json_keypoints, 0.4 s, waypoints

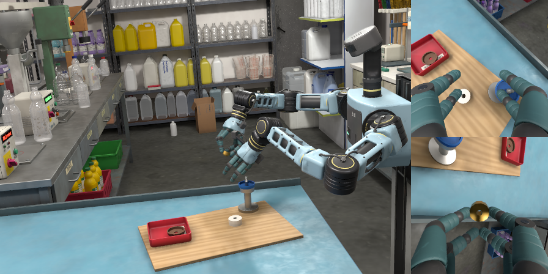R 591 -103 191, 42 32 -85, 83 23 50, 24, tips 18 -20 131, 19 20 131, -19 6 127, -19 -8 127. L 562 116 182, 54 -33 -77, -52 -86 1, 60, tips 19 39 131, 19 -37 131, -19 -39 131, -19 38 131. Base. Camera 582 1732 771, 4 -96 -27, -100 -2 -8
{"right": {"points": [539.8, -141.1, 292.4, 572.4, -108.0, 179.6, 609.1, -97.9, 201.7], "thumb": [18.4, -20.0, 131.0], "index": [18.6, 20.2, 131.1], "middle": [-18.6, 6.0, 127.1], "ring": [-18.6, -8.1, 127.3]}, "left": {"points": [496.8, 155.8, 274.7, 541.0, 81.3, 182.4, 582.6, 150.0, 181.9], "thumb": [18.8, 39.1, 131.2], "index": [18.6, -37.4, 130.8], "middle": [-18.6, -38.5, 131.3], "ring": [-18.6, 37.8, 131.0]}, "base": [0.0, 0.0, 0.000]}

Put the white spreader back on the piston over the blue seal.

{"right": {"points": [539.8, -141.0, 292.5, 578.6, -106.2, 183.4, 602.9, -99.5, 198.1], "thumb": [18.4, -11.0, 128.2], "index": [18.6, 5.3, 126.1], "middle": [-18.6, 5.2, 126.0], "ring": [-18.6, -7.1, 126.7]}, "left": {"points": [518.2, 197.2, 208.4, 568.2, 127.6, 114.6, 603.6, 203.6, 114.5], "thumb": [18.8, 39.4, 131.3], "index": [18.6, -40.8, 130.9], "middle": [-18.6, -39.5, 131.3], "ring": [-18.6, 39.7, 131.0]}, "base": [-0.1, 0.0, 0.000]}
